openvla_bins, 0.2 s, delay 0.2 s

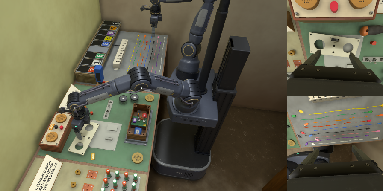R 74 -447 1531, -2 69 72, 17 -71 68, 110. L -316 181 1187, -1 69 73, 23 -71 67, 96. Base. Camera 1890, 2 -69 -72

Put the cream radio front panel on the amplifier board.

128 128 128 128 128 128 255 127 130 129 129 130 129 222 128 128 128
